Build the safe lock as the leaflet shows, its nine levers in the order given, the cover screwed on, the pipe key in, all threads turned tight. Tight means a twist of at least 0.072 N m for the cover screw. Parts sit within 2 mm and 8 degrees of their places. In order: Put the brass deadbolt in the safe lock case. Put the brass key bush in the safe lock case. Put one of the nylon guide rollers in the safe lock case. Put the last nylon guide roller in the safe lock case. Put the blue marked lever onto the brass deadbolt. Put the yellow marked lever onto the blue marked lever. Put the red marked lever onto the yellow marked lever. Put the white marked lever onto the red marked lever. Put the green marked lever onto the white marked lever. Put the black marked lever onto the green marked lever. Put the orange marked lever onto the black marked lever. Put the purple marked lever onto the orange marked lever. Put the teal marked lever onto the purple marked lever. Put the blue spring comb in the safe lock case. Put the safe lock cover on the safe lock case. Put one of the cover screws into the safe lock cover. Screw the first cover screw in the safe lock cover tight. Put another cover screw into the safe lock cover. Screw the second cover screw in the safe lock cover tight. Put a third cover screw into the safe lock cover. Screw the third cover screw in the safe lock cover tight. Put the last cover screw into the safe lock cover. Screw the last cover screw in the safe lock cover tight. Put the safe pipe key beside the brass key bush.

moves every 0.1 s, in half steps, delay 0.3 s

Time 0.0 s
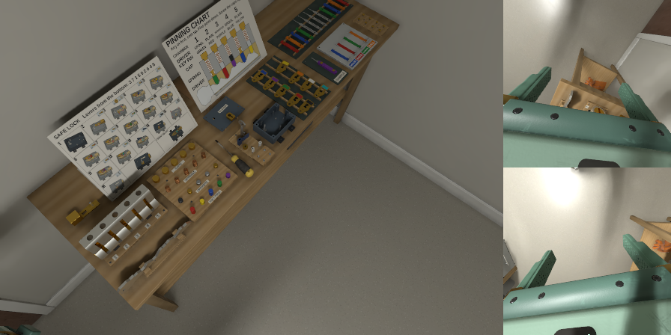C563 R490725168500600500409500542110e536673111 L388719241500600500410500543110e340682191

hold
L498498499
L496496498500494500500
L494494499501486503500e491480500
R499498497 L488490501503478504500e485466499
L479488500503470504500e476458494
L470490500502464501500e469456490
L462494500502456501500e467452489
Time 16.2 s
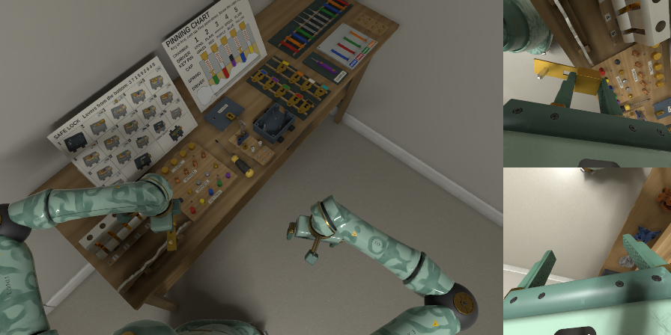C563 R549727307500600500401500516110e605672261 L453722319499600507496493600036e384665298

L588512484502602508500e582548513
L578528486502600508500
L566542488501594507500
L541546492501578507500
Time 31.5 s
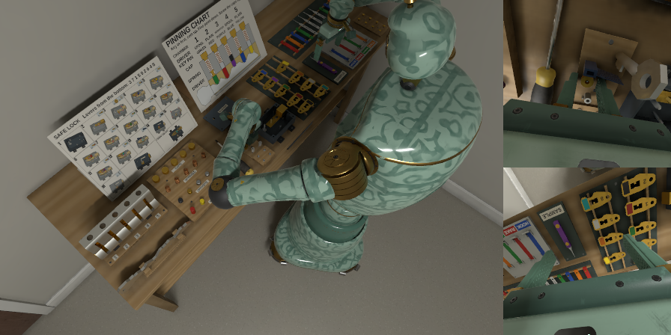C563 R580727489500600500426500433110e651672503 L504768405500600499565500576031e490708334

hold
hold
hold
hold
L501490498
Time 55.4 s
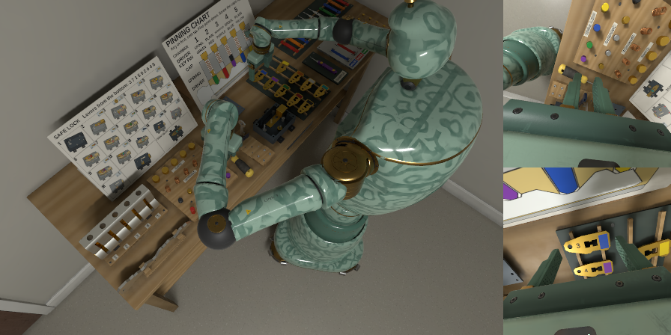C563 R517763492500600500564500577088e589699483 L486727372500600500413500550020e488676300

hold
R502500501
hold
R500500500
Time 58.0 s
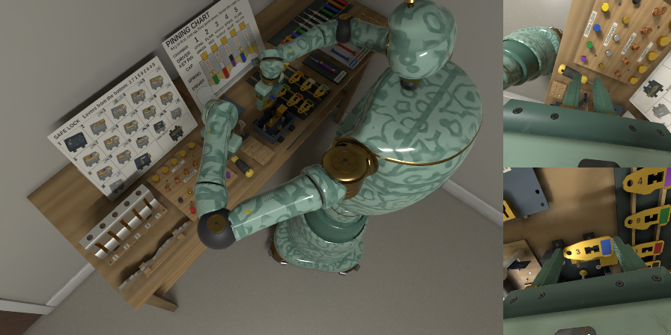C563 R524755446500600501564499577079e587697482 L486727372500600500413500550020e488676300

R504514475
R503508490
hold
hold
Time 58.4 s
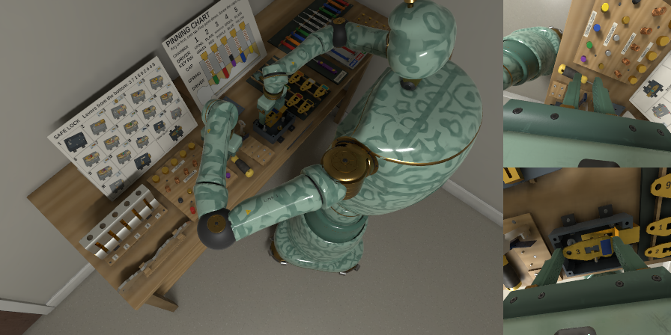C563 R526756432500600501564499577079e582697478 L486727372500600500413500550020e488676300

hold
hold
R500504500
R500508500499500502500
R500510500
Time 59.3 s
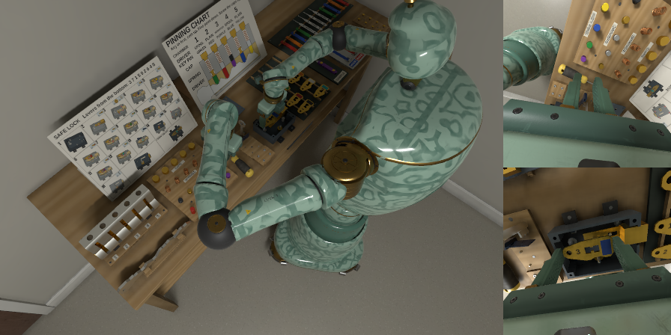C563 R526759431499600500564500577079e583699477 L486727372500600500413500550020e488676300

R501524498
R501526498
R501526498e500506496
R500518500e498498499
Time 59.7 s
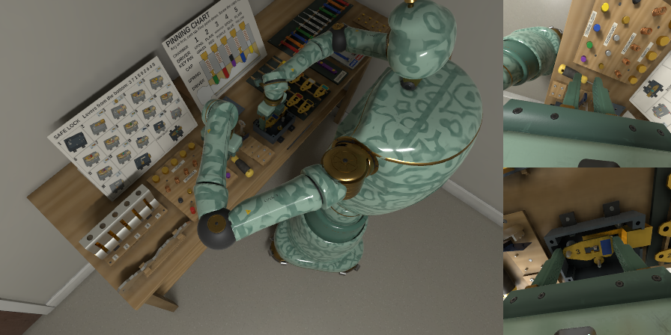C563 R526763431499600500564500577079e583701477 L486727372500600500413500550020e488676300

R500506500e496492503
hold
hold
hold
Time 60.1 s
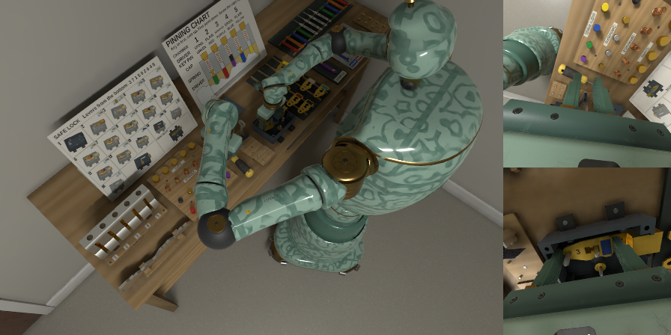C563 R526767431499600500564500577079e583702476 L486727372500600500413500550020e488676300

R500500500
R500500500502500501510
R500500500502500501504
R499496497
R499484497
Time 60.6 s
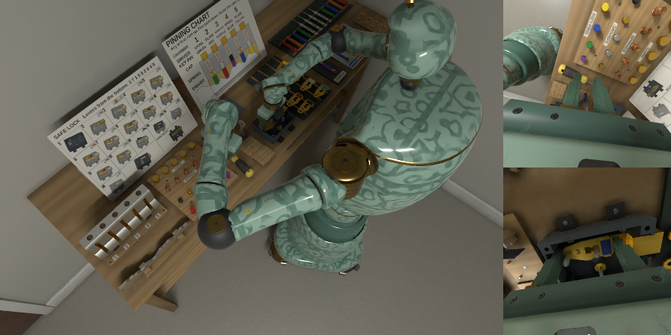C563 R526768431499600500564500577080e583702476 L486727372500600500413500550020e488676300

R500466500
R502448505
R504442514498498499500
R510458544
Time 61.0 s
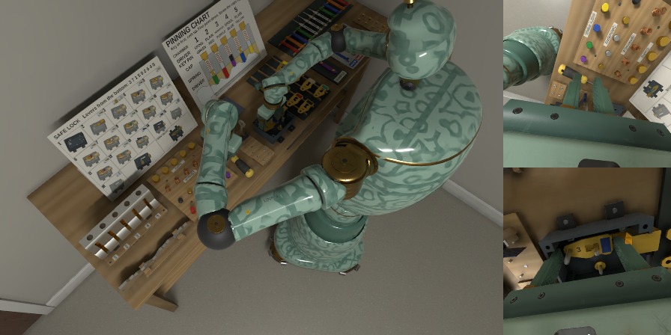C563 R526765431499600501564500577083e583701476 L486727372500600500413500550020e488676300

R517482578500496500500
R522496598500496500500
R523498604500494500500
R524500602
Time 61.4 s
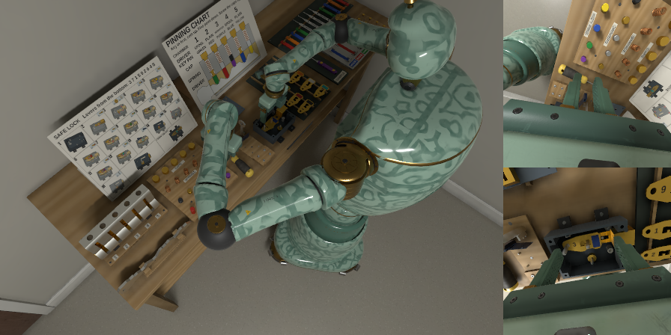C563 R528756438499600500563500578083e584694481 L486727372500600500413500550020e488676300

R522500603501496498500
R523500601501494498500
R523498604500494500500
R522498603500496500500
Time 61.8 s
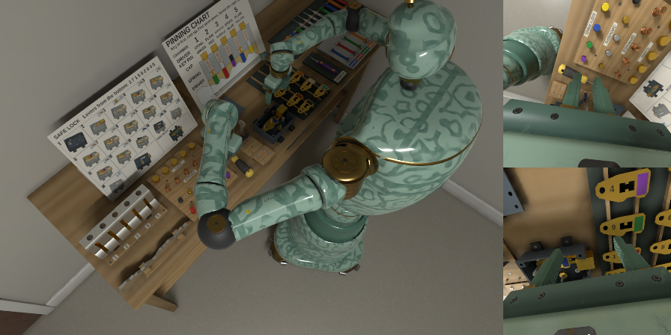C563 R532756460499600500560500580083e596691491 L486727372500600500413500550020e488676300

R523500601500496500500
R521500596502496501500
R519500590502496501500
R517506578501496498500
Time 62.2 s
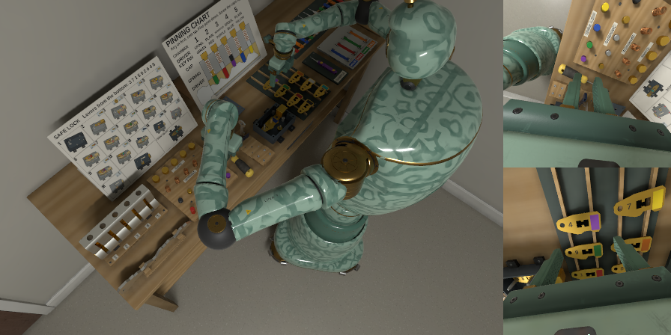C563 R537756482499600500557500582083e606688497 L486727372500600500413500550020e488676300

R514512562
R509522541502498501500
R507528524502498501500
R504518509
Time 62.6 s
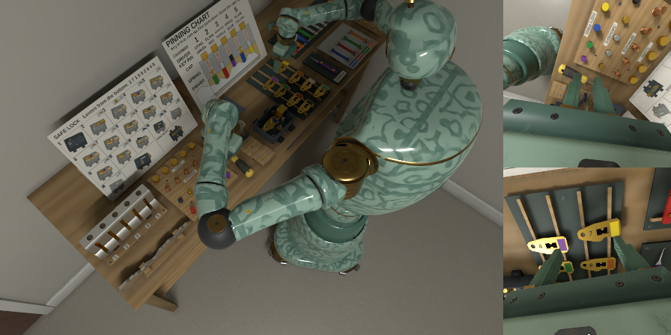C563 R541757500500600500554500584083e612686500 L486727372500600500413500550020e488676300

hold
hold
hold
R500500500
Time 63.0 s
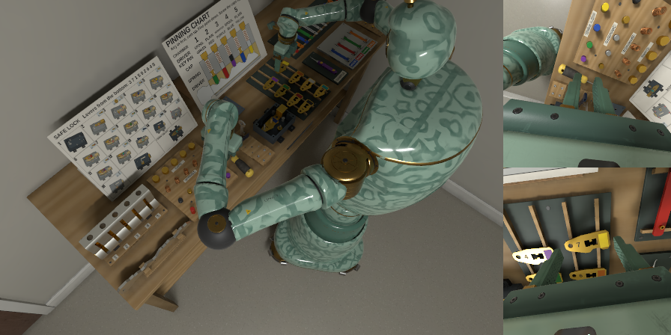C563 R542761504500600501554500584083e612688499 L486727372500600500413500550020e488676300

hold
R500506500500500500505
R500516500
R501522498
R500520500
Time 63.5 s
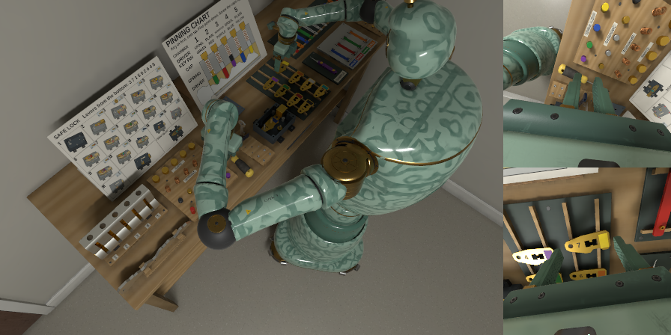C563 R542761504500600501554500584083e612688499 L486727372500600500413500550020e488676300

R500516500
R500510500
hold
hold
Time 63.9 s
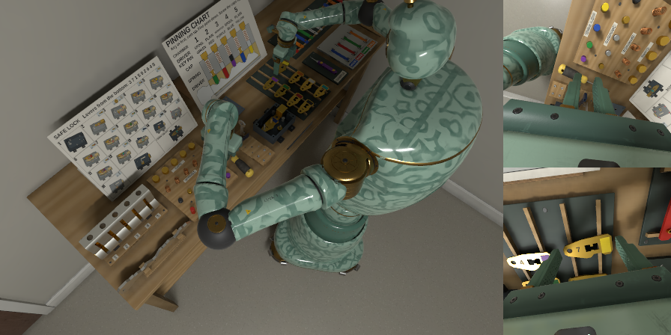C563 R542766504500600501554500584088e612691499 L486727372500600500413500550020e488676300

hold
R501500498500500500482
hold
hold
hold
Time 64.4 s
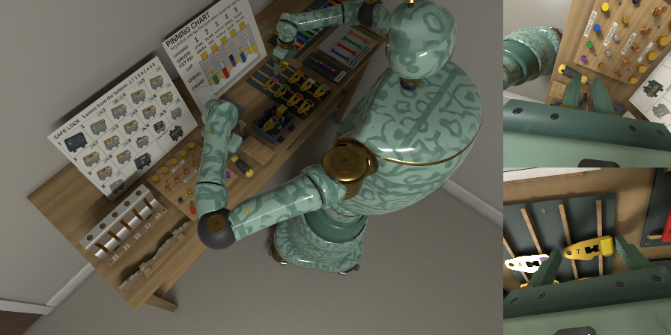C563 R542767504500600501554500584088e611691498 L486727372500600500413500550020e488676300

R501490498
R501472498
R498456487
R493448467500502500500
R488454439500504500500
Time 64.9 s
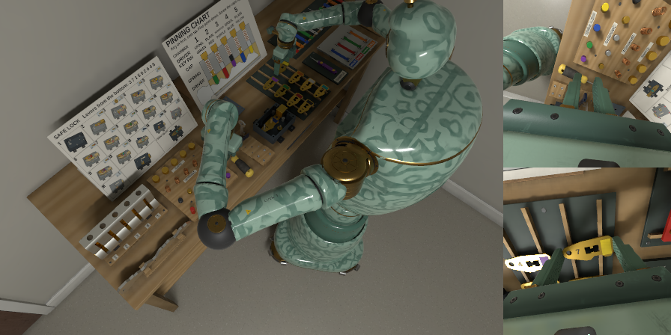C563 R542766504500600501554499584079e611691498 L486727372500600500413500550020e488676300

R483470414498506499500
R478484397
R476492389500504500500
R477498387500506500500
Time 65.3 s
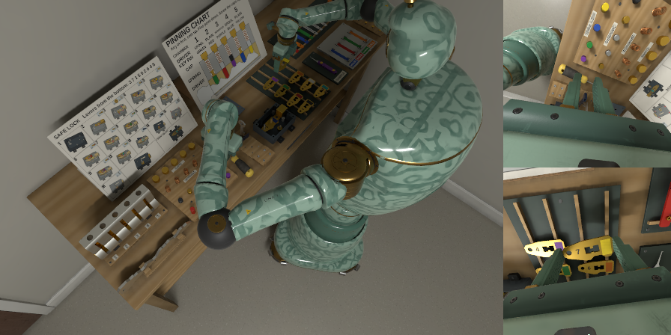C563 R540757497499600501555499584079e611687499 L486727372500600500413500550020e488676300

R478500386
R479500388499504502500
R479498388499506502500e448522462
R477498392
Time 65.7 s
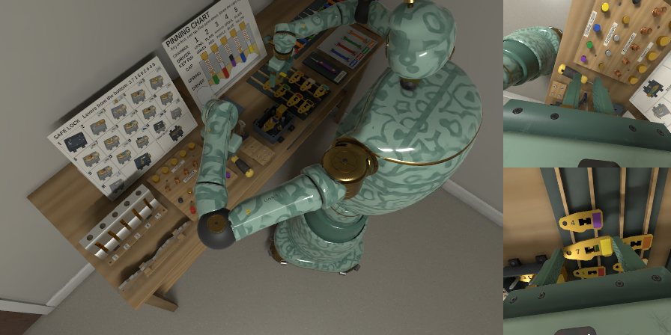C563 R535755475500600501558499581079e604688496 L486727372500600500413500550020e488676300

R480500398500504500500
R482500411500504500500
R485500423
R488504439498502499500
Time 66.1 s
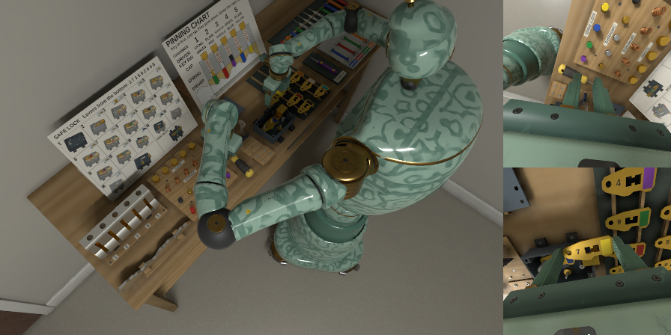C563 R530754451499600501561500579079e592691488 L486727372500600500413500550020e488676300

R493514458
R496514478499502502500
R499506490
hold
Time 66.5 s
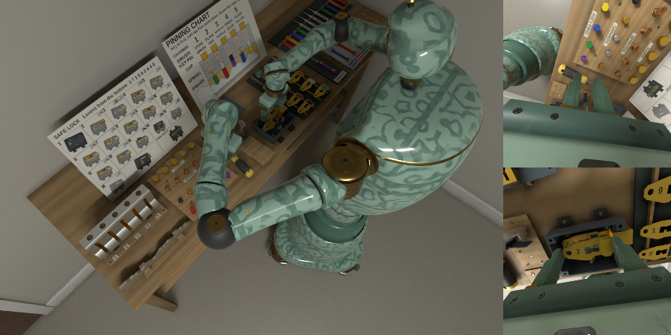C563 R527755434500600501563500578079e583693480 L486727372500600500413500550020e488676300

hold
R502506501503502499500
R502510501
R502512501
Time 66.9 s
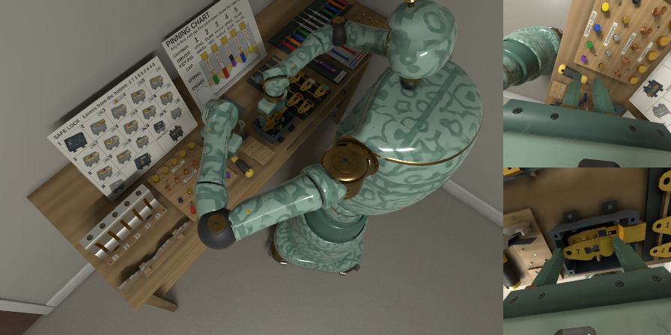C563 R526757431499600500563500577079e582695478 L486727372500600500413500550020e488676300

R500510500
R500510500
R500510500
R500516500
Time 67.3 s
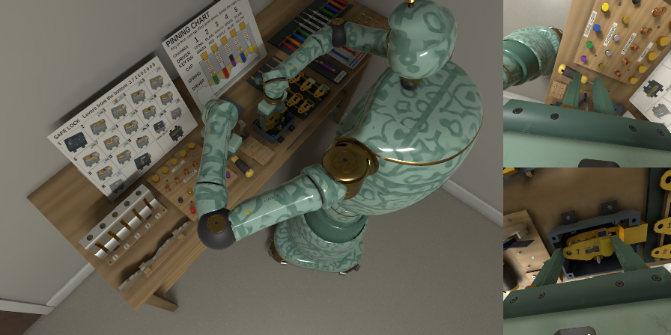C563 R527759431500600501564499577079e582696477 L486727372500600500413500550020e488676300

R501524498
R503528499
R502524501
R500516500
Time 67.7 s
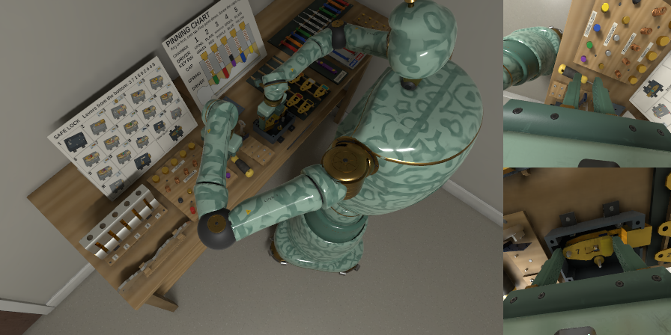C563 R526763431500600501564499577079e582698477 L486727372500600500413500550020e488676300

R501508498
hold
hold
R500500500501500498510
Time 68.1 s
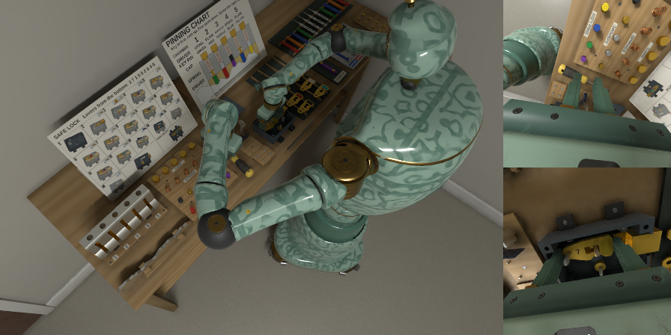C563 R526767431500600501564499577079e582700476 L486727372500600500413500550020e488676300

R500500500501500498504
R500492500500500500500
R497478496
R502460501
R506446506
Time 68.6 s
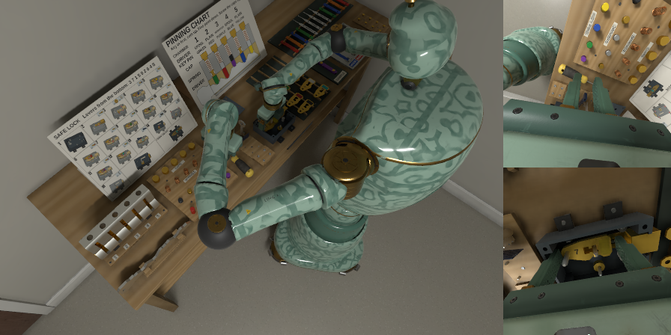C563 R527767432500600502564499577084e582700476 L486727372500600500413500550020e488676300

R520452522
R541474547500502500500
R558490565
R567496573498502499500
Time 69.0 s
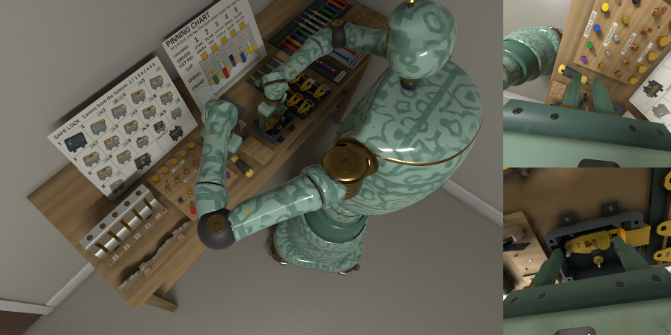C563 R527760432500600502564499577083e582696478 L486727372500600500413500550020e488676300

R566500572498502499500
R561500567498502499500
R555502562498502499500
R547504553
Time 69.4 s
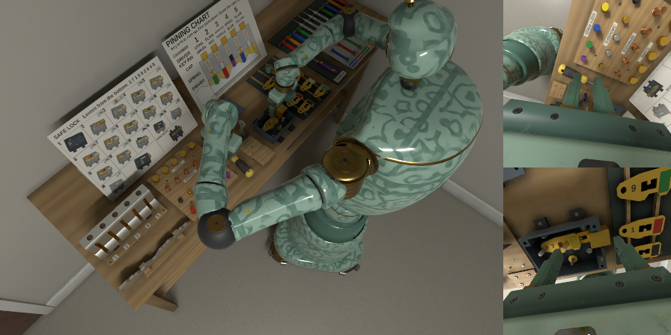C563 R538756444499600501565499576083e594693489 L486727372500600500413500550020e488676300

R535510540
R525520525
R515520515500502500500
hold
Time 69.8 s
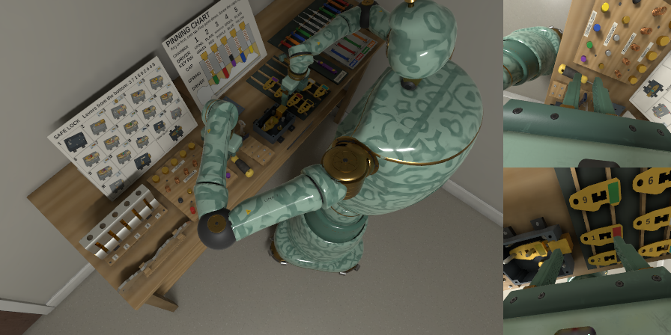C563 R549757457499600500566501575083e609692497 L486727372500600500413500550020e488676300

R502502501
hold
hold
R500512500500500500505
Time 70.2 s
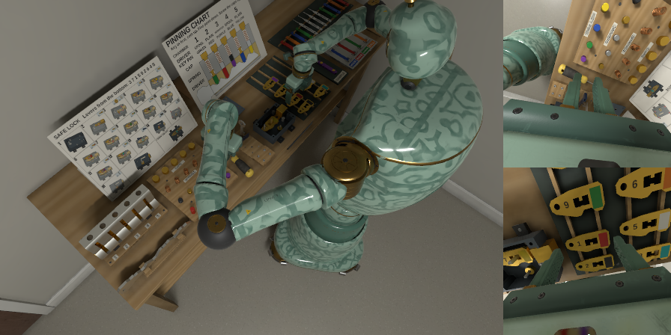C563 R553760461499600500567501575083e614693499 L486727372500600500413500550020e488676300

R500524500
R501528498
R501522498
R500516500
R500508500
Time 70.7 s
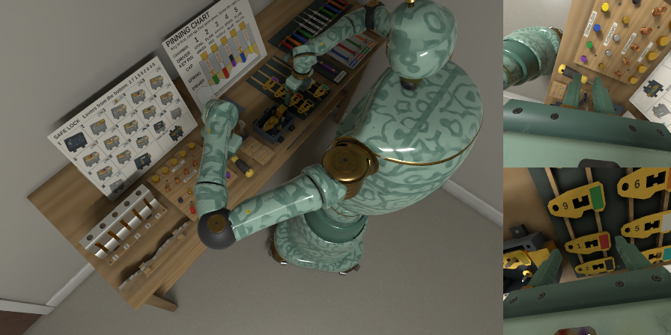C563 R553763461499600500567500575088e614694498 L486727372500600500413500550020e488676300

hold
R500500500
hold
hold
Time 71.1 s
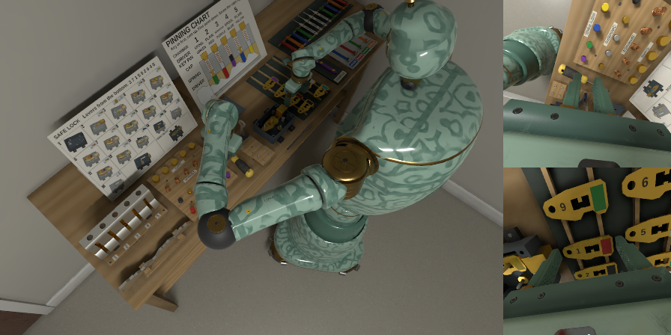C563 R553767461499600500567500575088e614696497 L486727372500600500413500550020e488676300

R503498499500500500482
hold
R500500500
hold
R500496500
R500484500
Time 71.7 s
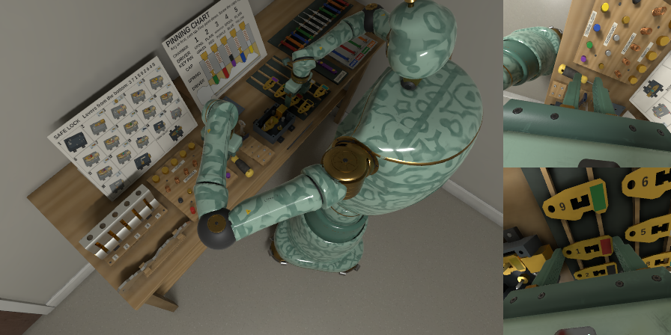C563 R553767461499600500567500575079e614696497 L486727372500600500413500550020e488676300

R499470497
R491458488500498500500
R481454476
R464460458501498498500
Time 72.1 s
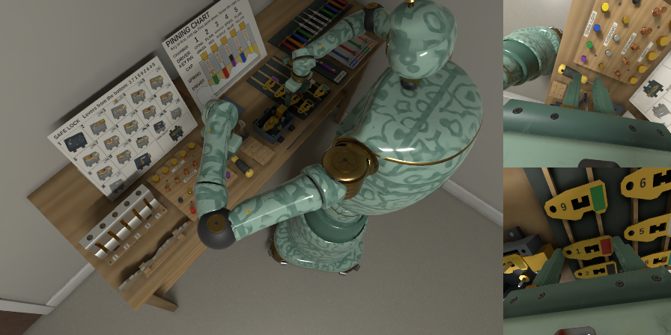C563 R552764461499600500567501575079e614696498 L486727372500600500413500550020e488676300

R449470443
R441484432500498500500
R439492428502496501500
R441498432
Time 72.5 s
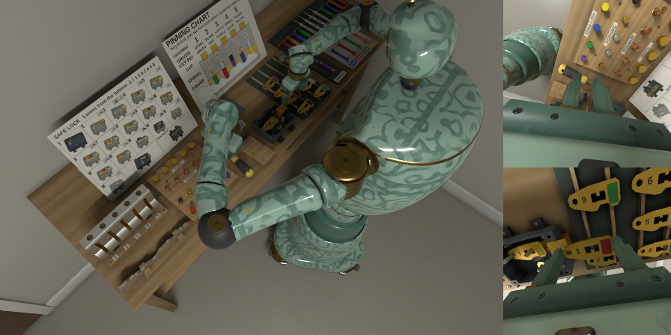C563 R547756455500600500566500575079e608692497 L486727372500600500413500550020e488676300

R448498440e442516452
R457500449499498502500e454514459
R464502458
R473510470
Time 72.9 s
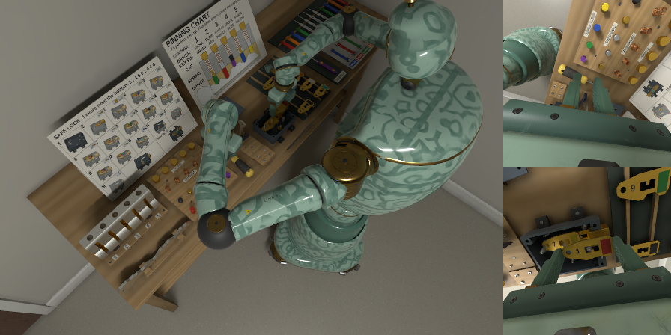C563 R534755440500600501564499577079e591692487 L486727372500600500413500550020e488676300

R484516480
R492510489
hold
hold
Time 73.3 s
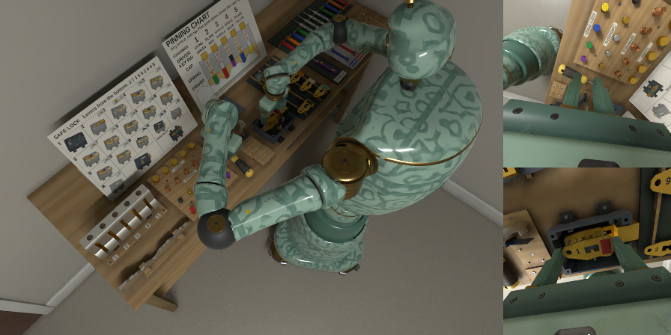C563 R527756432500600501564499577079e582694479 L486727372500600500413500550020e488676300

R502500501
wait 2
R503504499
R503508499
R503510499
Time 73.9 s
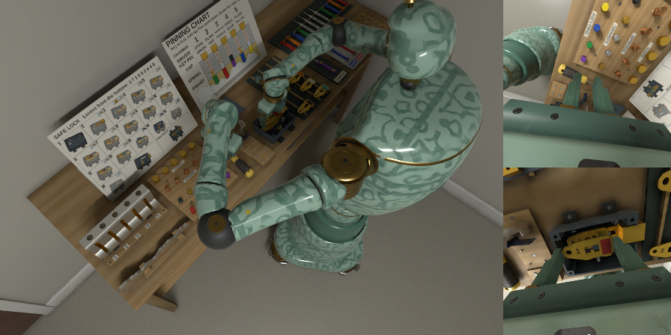C563 R526757431500600501564500577079e581695478 L486727372500600500413500550020e488676300

R500510500
R500510500
R500510500
R500516500
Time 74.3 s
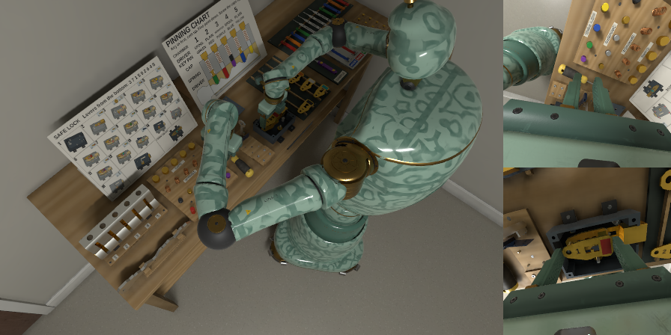C563 R527759431500600501564500577079e582696478 L486727372500600500413500550020e488676300

R503522499
R503524499
R500520500
R500514500
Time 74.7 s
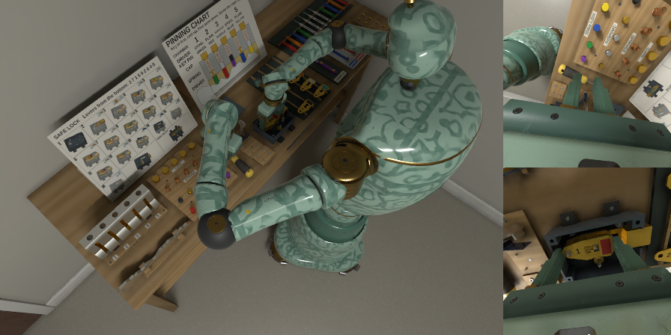C563 R527762431500600501564500577079e582698477 L486727372500600500413500550020e488676300

hold
R503502499
hold
hold
